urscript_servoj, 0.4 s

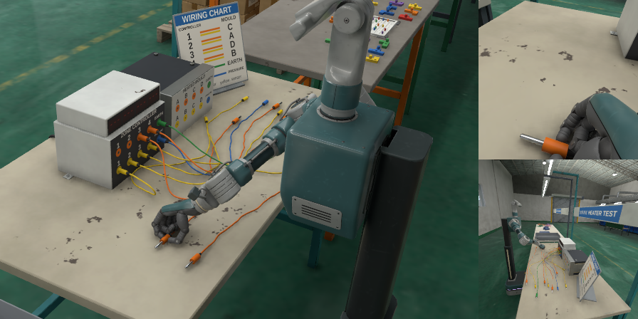R joints 44 49 -89 111 4 -44 111, 462 -42 847, 4 47 -88, 99 -12 -1, 5, tips 17 31 107, 18 59 109, 7 44 74, -10 41 66, -22 39 60. Torso joints 802. Base. Camera -223 1110 1948, 33 -78 -53, -90 -43 7
servoj([0.7737, 0.8495, -1.5602, 1.9360, 0.0737, -0.7746, 1.9341])
rq_move(241)
set_thumb([0.017, 0.031, 0.107])
set_index([0.018, 0.059, 0.109])
set_middle([0.007, 0.044, 0.074])
set_ring([-0.010, 0.041, 0.066])
set_little([-0.022, 0.039, 0.060])
set_torso([0.802])
set_base([0.000, 0.000, 0.0000])

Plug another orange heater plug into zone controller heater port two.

servoj([0.8203, 0.8723, -1.5599, 2.0143, 0.1111, -0.8741, 1.9555])
rq_move(255)
set_thumb([0.019, 0.046, 0.099])
set_index([0.021, 0.045, 0.099])
set_middle([0.007, 0.044, 0.069])
set_ring([-0.010, 0.040, 0.061])
set_little([-0.020, 0.039, 0.055])
set_base([0.000, 0.000, 0.0001])
